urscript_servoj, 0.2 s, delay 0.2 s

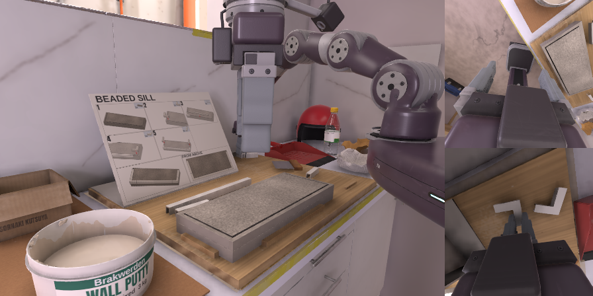R joints 59 59 9 61 2 36 -7, 364 -691 55, 15 -21 -97, -81 -59 0, 15. L joints -17 15 2 109 0 55 17, 406 81 256, 0 0 -100, 0 -100 0, 94. Torso joints 740. Base. Camera 440 421 312, 0 -98 -22, -100 0 1
servoj([1.0355, 1.0369, 0.1532, 1.0694, 0.0402, 0.6241, -0.1244]) # right
rq_move(214) # right
servoj([-0.2955, 0.2554, 0.0329, 1.8942, 0.0005, 0.9599, 0.2952]) # left
rq_move(0) # left
set_torso([0.740])
set_base([0.000, 0.000, 0.0000])

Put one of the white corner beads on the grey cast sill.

servoj([1.0526, 0.7234, 0.2585, 1.3773, 0.2030, 0.5765, -0.6092]) # right
rq_move(255) # right
servoj([-0.2963, 0.2560, 0.0327, 1.8935, 0.0003, 0.9602, 0.2962]) # left
set_base([0.000, 0.000, 0.0004])
